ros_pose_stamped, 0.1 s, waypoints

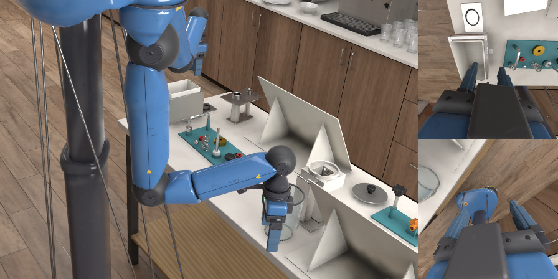R 389 -214 182, 0 0 -100, 0 -100 0, 94. L 191 751 235, -1 2 -100, 38 -92 -2, 47. Base. Camera 151 -1296 1067, 5 87 -49, 100 -2 6
right_pose: {position: {x: 0.3894, y: -0.2141, z: 0.1820}, orientation: {x: -1.000, y: -0.001, z: -0.001, w: 0.001}}
right_gripper: {position: 0.0940}
left_pose: {position: {x: 0.1906, y: 0.7514, z: 0.2348}, orientation: {x: -0.981, y: -0.196, z: 0.001, w: 0.011}}
left_gripper: {position: 0.0465}
base: {forward: 0.0000, left: 0.0000, turn_left: 0.000}

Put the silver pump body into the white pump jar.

right_pose: {position: {x: 0.3897, y: -0.2145, z: 0.1819}, orientation: {x: -1.000, y: -0.001, z: 0.000, w: 0.000}}
left_pose: {position: {x: 0.2005, y: 0.7505, z: 0.2429}, orientation: {x: -0.988, y: -0.153, z: 0.000, w: 0.009}}
left_gripper: {position: 0.0559}
base: {forward: 0.0006, left: 0.0001, turn_left: -0.001}
